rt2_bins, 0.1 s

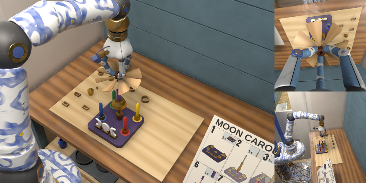R 482 10 273, 0 0 -100, 58 81 0, 20, tips 0 -16 146, 17 9 146, -17 10 146. Camera -69 -437 921, 58 39 -72, 58 -81 3

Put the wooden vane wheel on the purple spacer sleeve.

0 127 128 124 128 128 124 245 128 128 128 128 128 128 128 128 128
